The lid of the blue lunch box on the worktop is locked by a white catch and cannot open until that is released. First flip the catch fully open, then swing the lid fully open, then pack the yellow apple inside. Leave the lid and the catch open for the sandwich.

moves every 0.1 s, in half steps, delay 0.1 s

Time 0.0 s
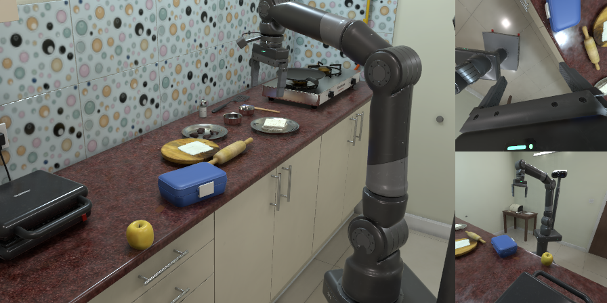C523 R531604612494600501443495582110e597571537

hold
R496506501500504502500
R488516500500510502495
R480530501501520504500
R472544502499528506492
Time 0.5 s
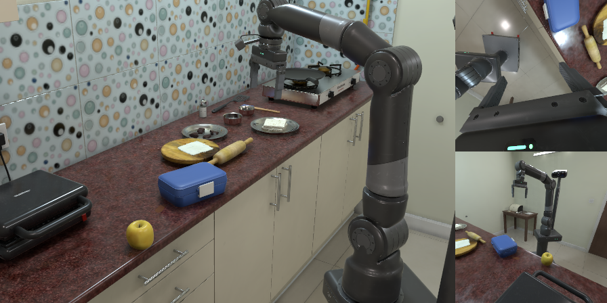C523 R529607612493600502448495585110e597571537

R470550503499532508500
R468552503501534508489
R468550501501536508500
R468548501499534508497
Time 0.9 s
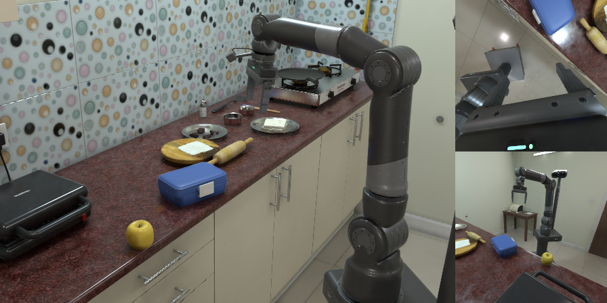C523 R522618613488599504471492595098e597571537

R470548503499534508500
R470548503501534508497
R470546503501534508500
R470546503501534508497
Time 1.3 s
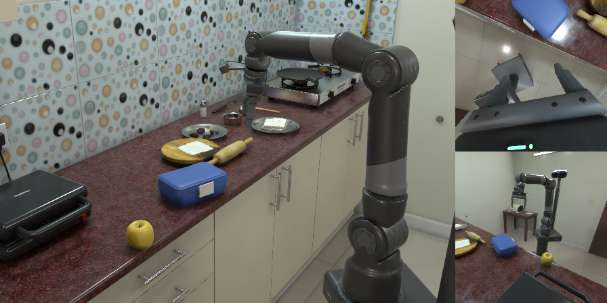C523 R515629613484598508497492600092e596571537

R472546502501534508500
R472546502501534508496
R470546503501534508500
R470548503499534508497
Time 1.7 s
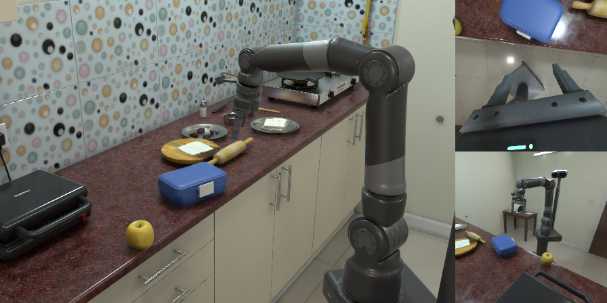C523 R509639614481597513524492597085e594571539

R470548503500534510500
R470546505502534510500
R478534503501524506500
R492516501500510502500
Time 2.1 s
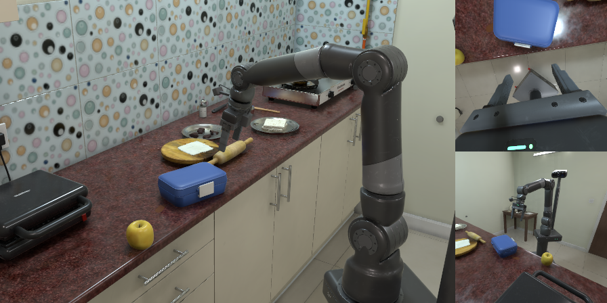C523 R502649615478596518548494588082e591572541

hold
R500498500
R500498500500500500500
hold
Re495500493
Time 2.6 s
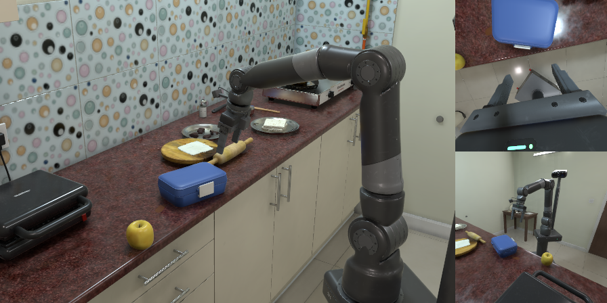C523 R502650615478596518550495587082e590572542

hold
hold
hold
hold
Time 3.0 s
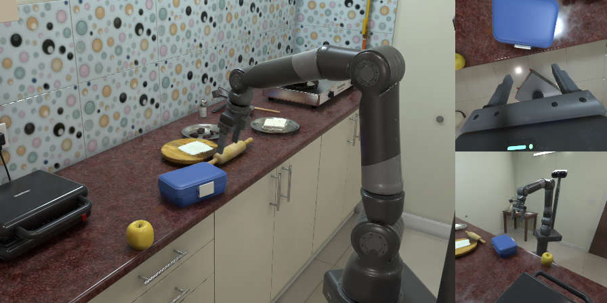C523 R502650615478596518549495587082e590572541

Re495500493
hold
hold
hold
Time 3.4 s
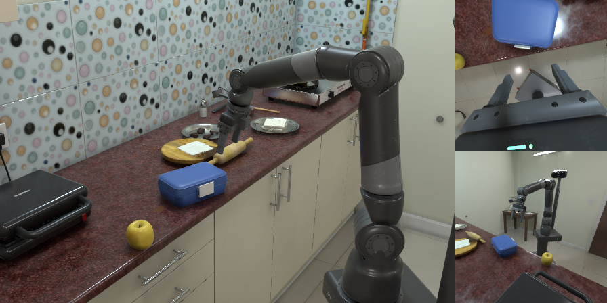C523 R502650615478596518549495587082e589572540

Re493500493
hold
Re490500489
hold
